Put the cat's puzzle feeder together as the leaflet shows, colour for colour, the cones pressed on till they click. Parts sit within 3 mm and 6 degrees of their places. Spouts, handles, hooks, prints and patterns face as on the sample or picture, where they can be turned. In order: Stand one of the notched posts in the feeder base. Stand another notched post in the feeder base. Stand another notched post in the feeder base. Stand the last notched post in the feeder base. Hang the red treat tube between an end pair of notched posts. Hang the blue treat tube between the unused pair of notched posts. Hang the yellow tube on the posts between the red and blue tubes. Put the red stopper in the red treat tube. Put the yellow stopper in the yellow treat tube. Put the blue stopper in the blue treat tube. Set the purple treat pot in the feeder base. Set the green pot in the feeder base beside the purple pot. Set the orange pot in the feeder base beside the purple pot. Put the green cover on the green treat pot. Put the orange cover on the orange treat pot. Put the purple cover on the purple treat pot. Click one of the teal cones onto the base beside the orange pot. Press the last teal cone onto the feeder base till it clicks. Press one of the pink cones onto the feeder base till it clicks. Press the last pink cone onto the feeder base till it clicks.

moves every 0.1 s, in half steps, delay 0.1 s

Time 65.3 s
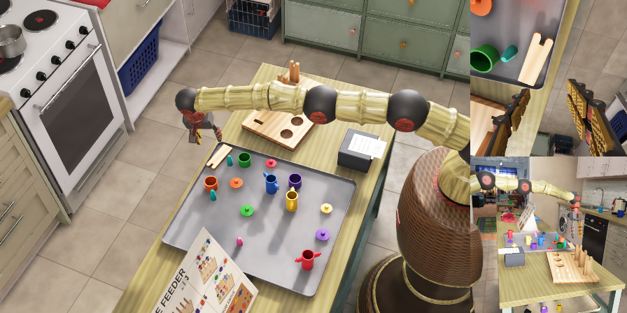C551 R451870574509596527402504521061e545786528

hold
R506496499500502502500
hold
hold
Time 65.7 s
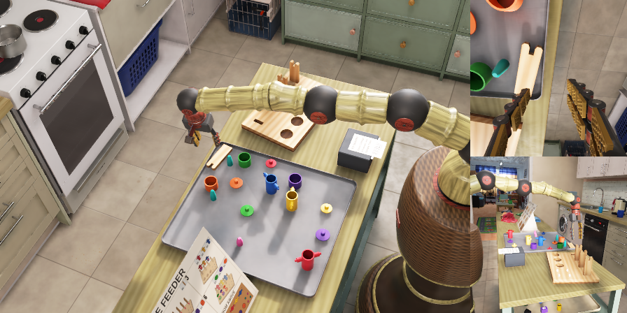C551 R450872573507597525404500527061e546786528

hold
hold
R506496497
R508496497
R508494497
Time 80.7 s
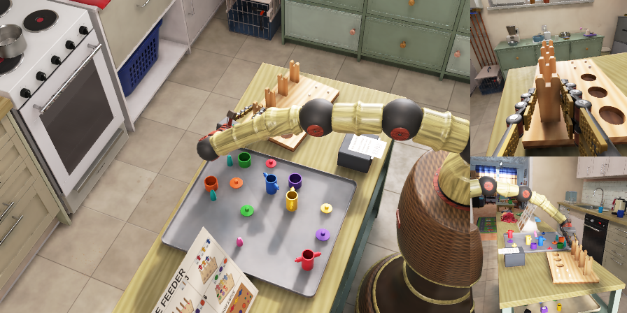C551 R493869602554525581583503444037e543796525

hold
R510522499494502501500
hold
hold
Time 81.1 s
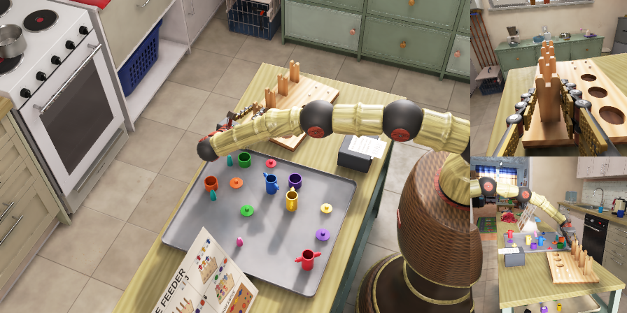C551 R493869602554525581583503444037e543797525

R506510499496500500500
R504500500498500500500
R504498500498502500500
hold
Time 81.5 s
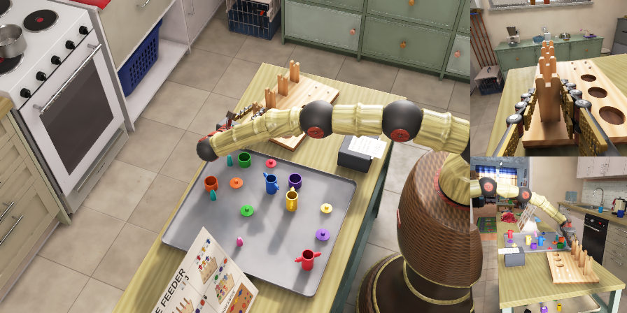C551 R492869602554525580583502444037e543797525

hold
R504494498500500500500
hold
hold
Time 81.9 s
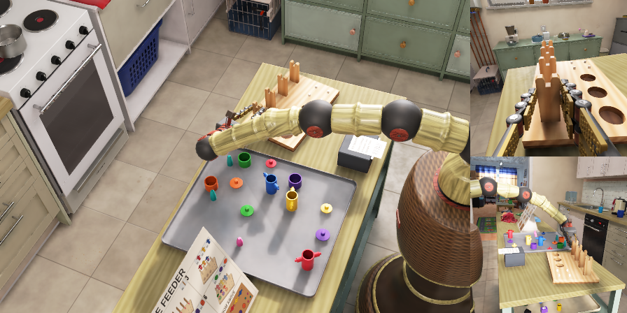C551 R492869602555525580582502443037e543797525

hold
R504494498500500500521
hold
hold
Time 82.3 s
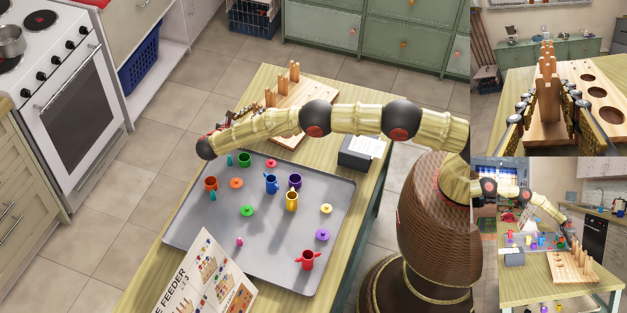C551 R492869602555525580582502443037e543796525

hold
hold
hold
hold
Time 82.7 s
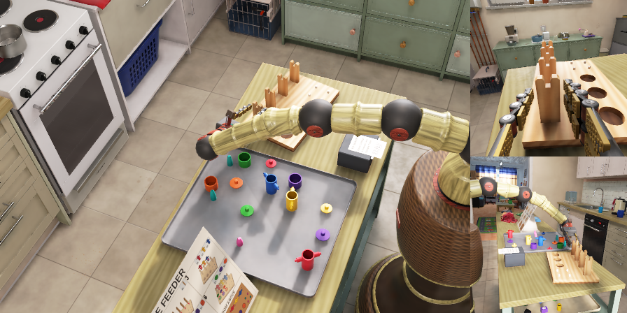C551 R493868602555525580582502443058e543796525

hold
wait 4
R504496496
R501484486500500502500
R499468470498500504500
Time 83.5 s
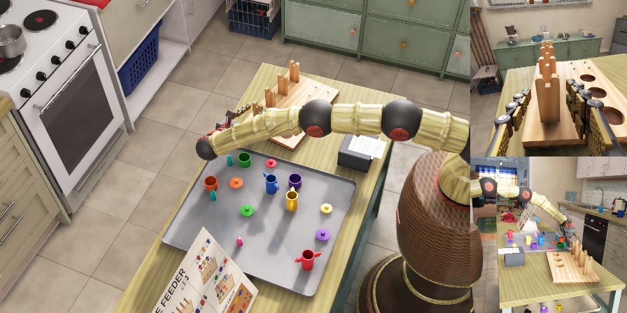C551 R493868602555525580582502443058e543796525

R504460440491506507500
R515466411483512512500
R525476392478514518500
R530482386476516520500
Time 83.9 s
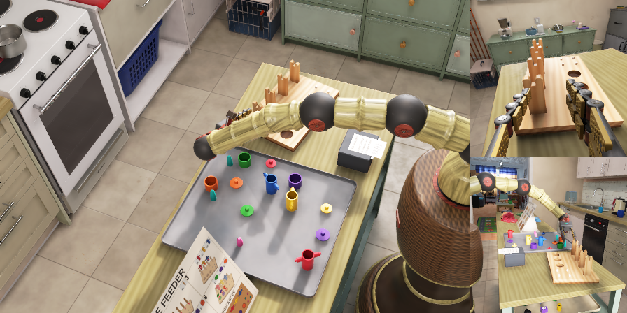C551 R495862586556537574579503439058e544780519

R534488385476516520500
R532492385476518520500
R534494385476518520500
R532494385476518522500
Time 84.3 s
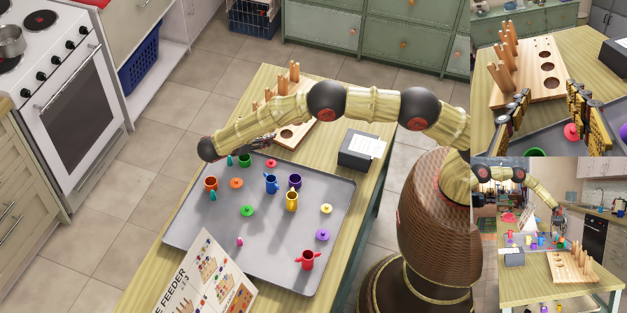C551 R501861563557555561572503431058e548762511

R534496387476518522500
R534496387478518522500
R534498387477518524500
R532498385479516524500
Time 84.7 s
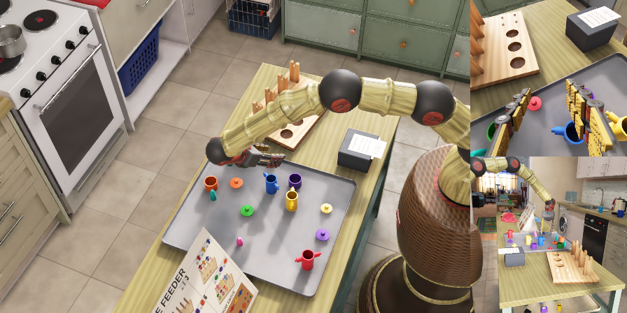C551 R508861540552572545564502423058e556747504

R534496387479516524500
R534498387479518524500
R531498389479518526500
R532500387481516526500
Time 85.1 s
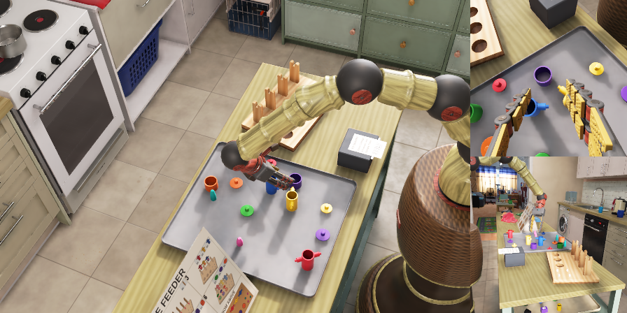C551 R515861517543585530555502416058e565734497

R533498389481516526500
R534498387481516526500
R531500389483518526500
R531502389485518527500
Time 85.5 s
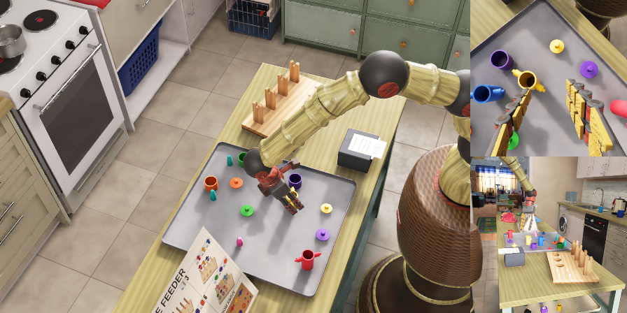C551 R522862494529594517545502411058e577724491

R531502389485516527500
R533502389485516527500
R531504393485516527500
R530506399487514527500
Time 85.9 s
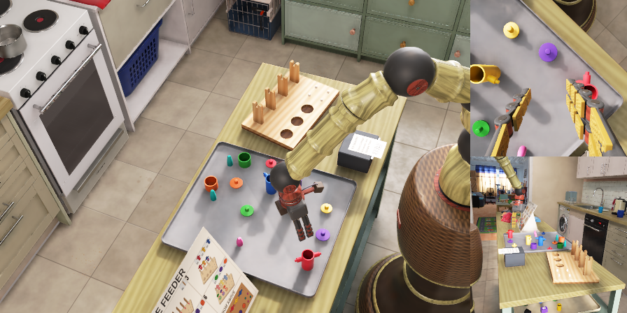C551 R528863472512599506535502406058e589717484

R522508420490512521500
R516510443492508515500
R507508473
R505502490496502504500
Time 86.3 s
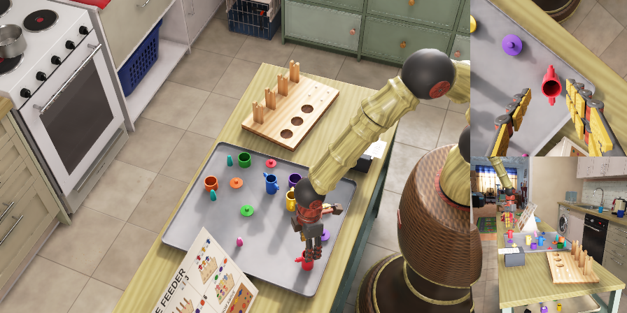C551 R532865459500600501529501404058e594715480

hold
hold
hold
hold
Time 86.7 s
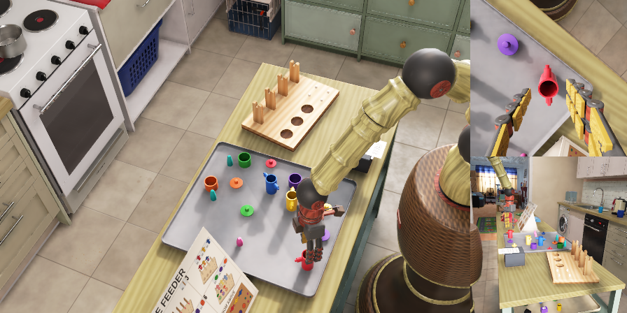C551 R532865459500600500528500404058e595715480

R500498502
hold
R500498504
hold
R502496502
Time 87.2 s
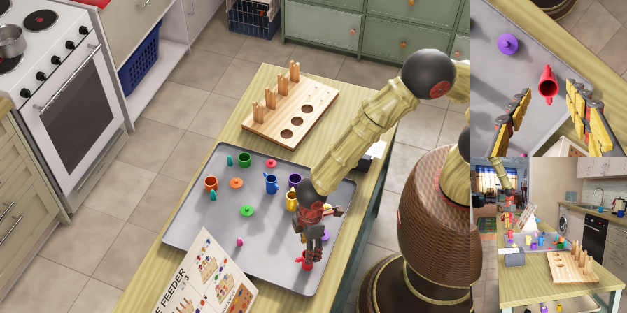C551 R531866459500600500528500404058e594715480

hold
R502502500
R504518502500498500500
R504534502
R504542502
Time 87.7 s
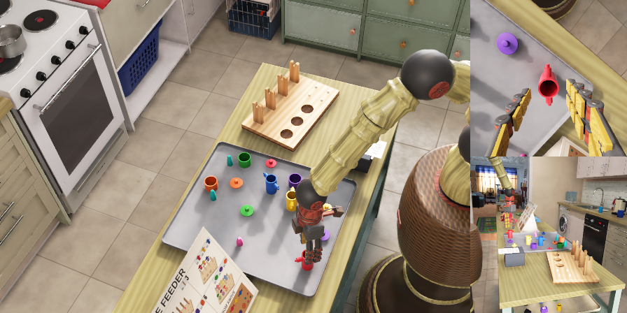C551 R532868459500600500529500404058e592717479

R502538502
R504530502
R502518502
R502508500
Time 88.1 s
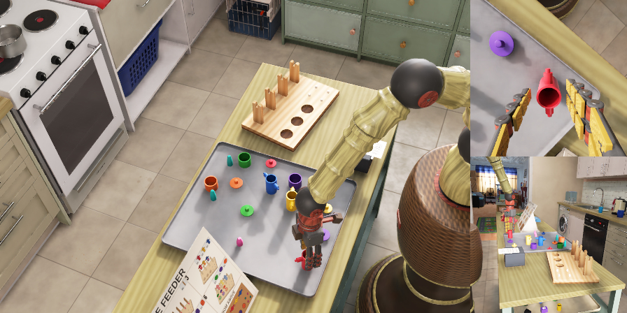C551 R532876459500600500529500404058e588721478

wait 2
R502496502
hold
R502496502500498500474
hold
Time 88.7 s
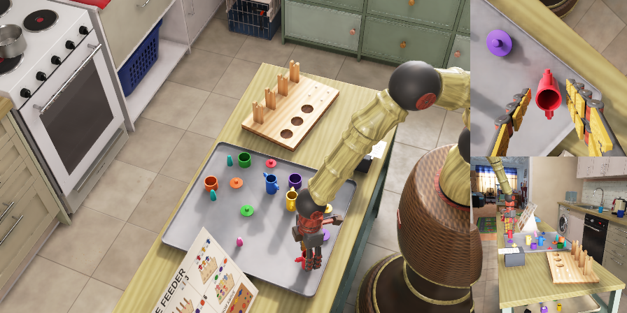C551 R532877459500600500530500404058e588721478

hold
hold
hold
hold
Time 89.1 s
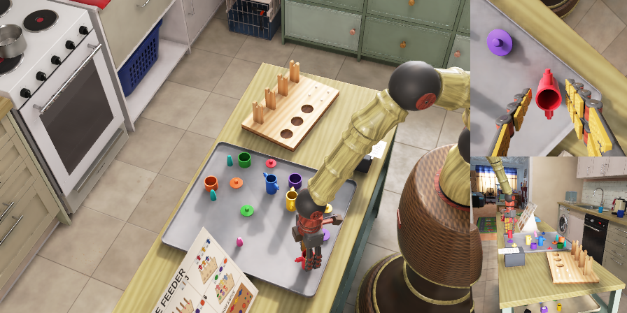C551 R532877459500600500530500405049e588721478

hold
hold
hold
hold
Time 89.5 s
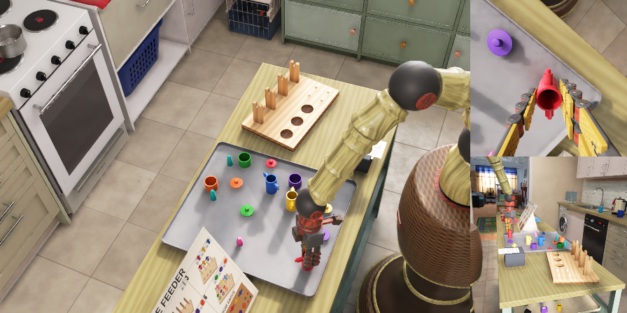C551 R532877459500600500530500405036e588721478

R502496502500500500494
hold
hold
hold
hold
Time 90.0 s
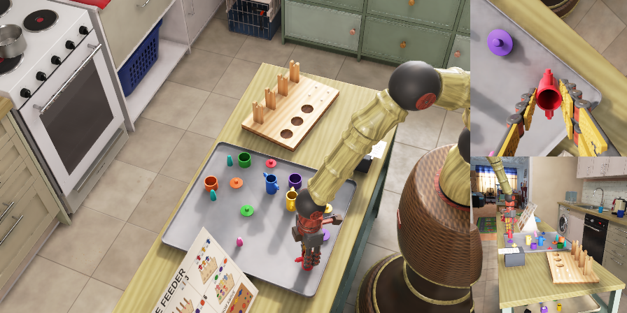C551 R531877459500600500530500405036e588721478

hold
R500480518
R496462538500498500500
R489444567500494500500
R485440589500490500500
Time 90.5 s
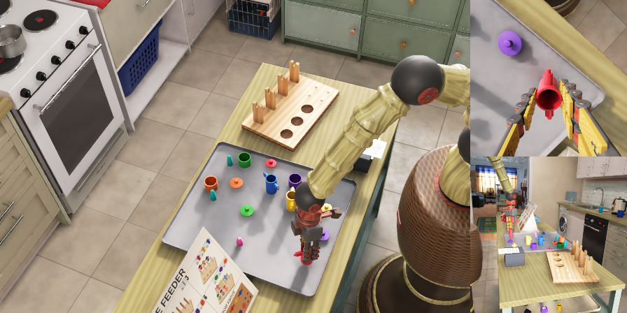C551 R530871466500600500532500405036e591718482

R484440603502488498500
R483444607502488498500
R481446609504488498500
R481448609502486498500
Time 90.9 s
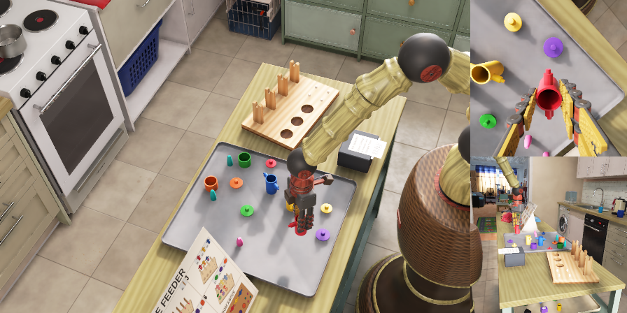C551 R526860487501600500540500408036e595712493

R483452611502486496500
R481452611502486498500
R481454613504488498500
R481456613504488498500
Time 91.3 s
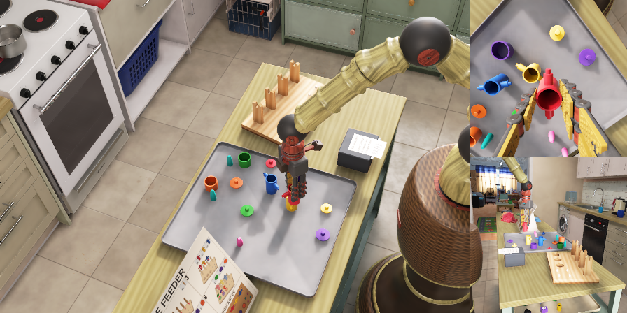C551 R522850509502600501548499412036e597710502

R482458615504486498500
R482462615502486498500
R480462615502486498500
R480464615504488498500
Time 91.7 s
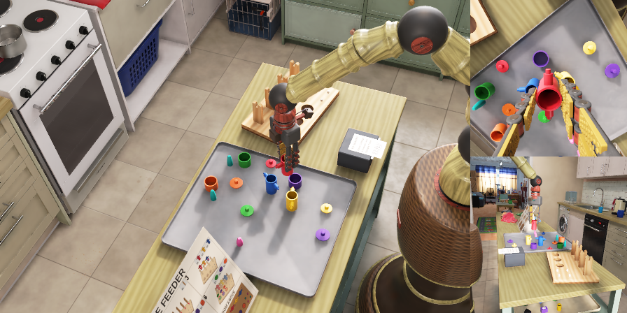C551 R518843532504600501556499417036e596710511

R480466617504488498500
R480468615504486498500
R480472617504486498500
R482474615504486498500
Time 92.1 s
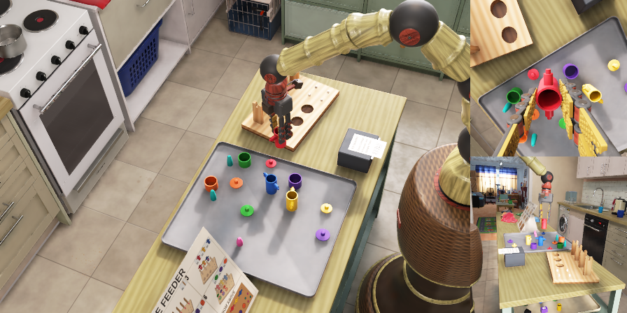C551 R513837555505600503564500423036e593712521

R482478615502488500500
R480482615502488500500
R480488617504486500500
R480494617504486498500
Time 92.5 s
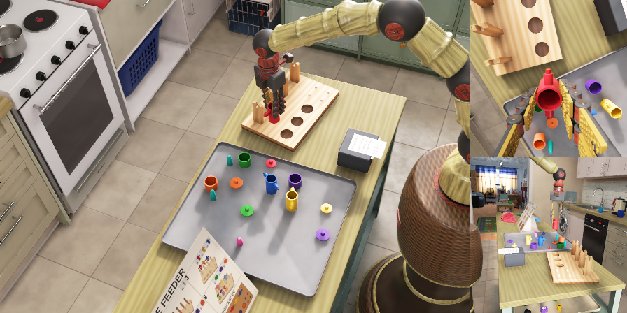C551 R509834579505600504571499429036e588718532

R480502615504488498500
R481512613504488498500
R483530607504486500500
R486546599504486500500
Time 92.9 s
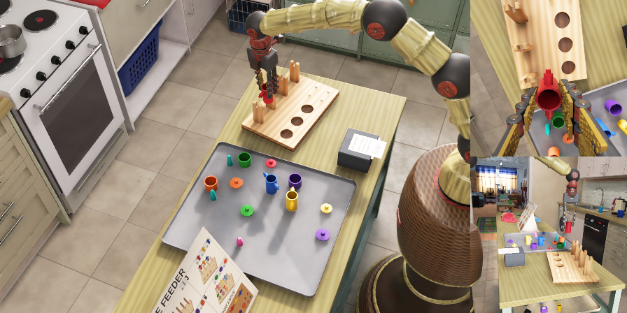C551 R504836603506600506577499436036e581729544

R488570579504488500500
R490580555504488500500
R495574528504490500500
R499552508
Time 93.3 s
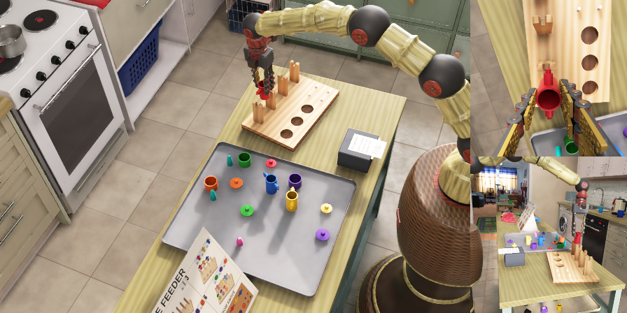C551 R502852616507600507582499442036e576742553

R502526498502496502500
hold
hold
hold
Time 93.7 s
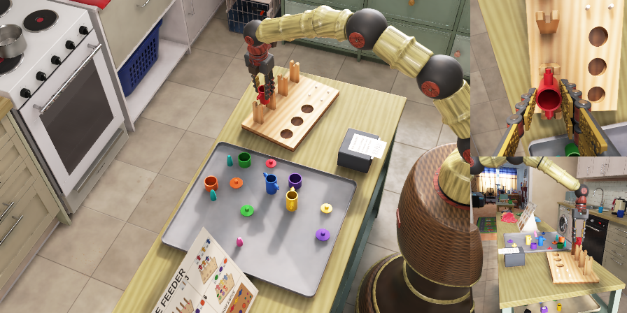C551 R502855616505600508583500444036e575743554

hold
hold
R501496494
hold
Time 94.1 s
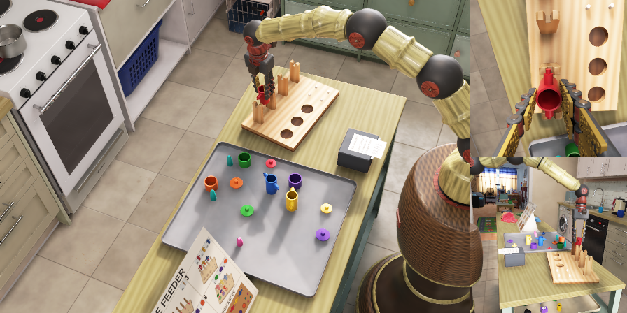C551 R501856616506600508583500444036e575743554

hold
R502494496
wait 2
R502500496494500503500
R503504494487500509500
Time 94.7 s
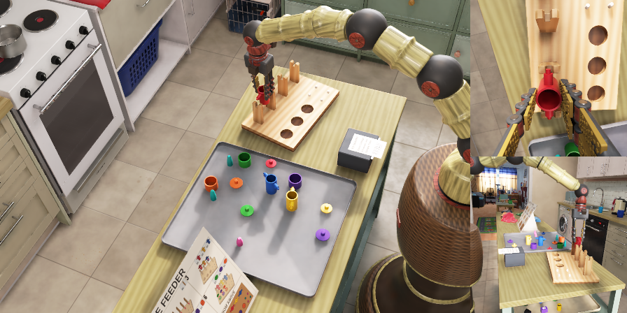C551 R501855616505600508583500444036e575743554

R503506494480500514500
R503506494478500516500
R503506494483500512500
R501508494489500509500
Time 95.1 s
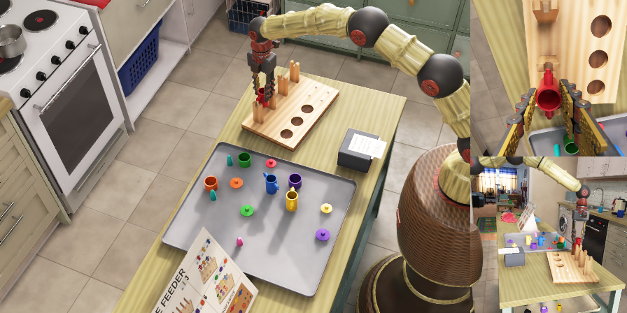C551 R501857615497600495583499444036e578745558

R500506496
R504506498
R506502501
R508498503
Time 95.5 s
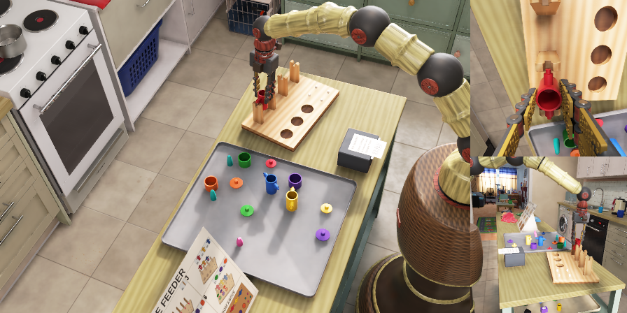C551 R501860615494599492583500444036e578745559

R506496505
R506496505
R504498500504500496500
R502498498509500495500
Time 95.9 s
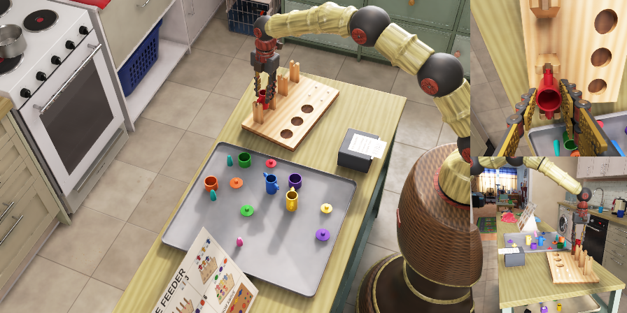C551 R502860616495599492583500444036e578746560

R500498496511500493500
R502498496511500493500
R502498498509500495500
hold
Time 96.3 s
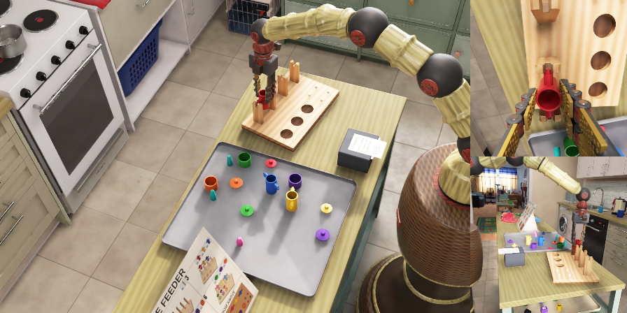C551 R502860616499600499583500444036e577745557

R502496498
hold
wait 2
R500500496
R501506494500498498500
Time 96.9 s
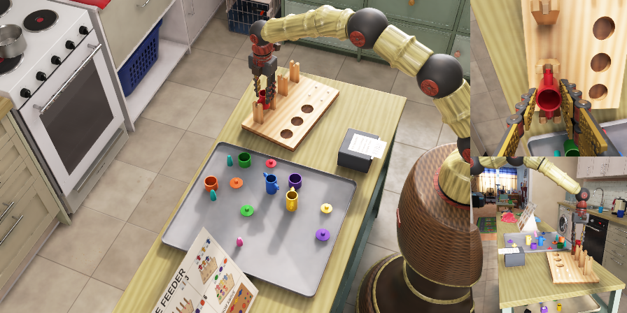C551 R502861616500600500583500444036e577745557

R501510494
R502510496
hold
hold
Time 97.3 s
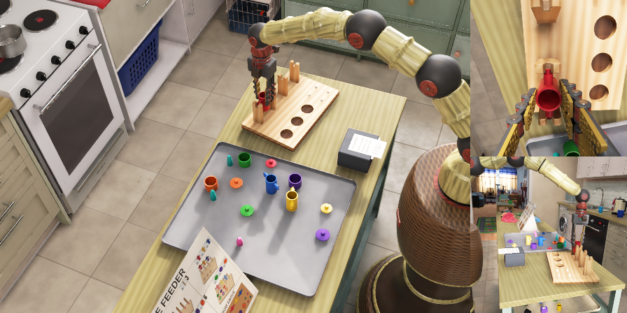C551 R502863615501600500583499445036e576747557

hold
hold
R500496496500500500522
hold
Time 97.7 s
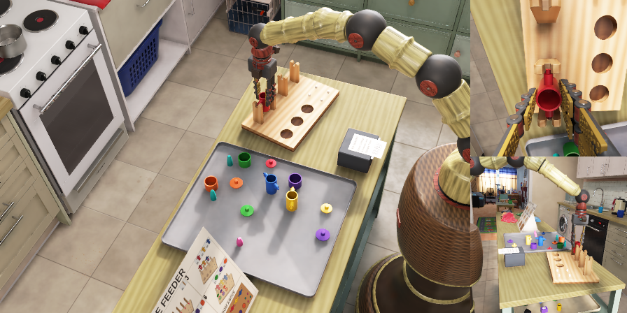C551 R502863615501600500583499445036e576747557

R502496498
hold
hold
hold
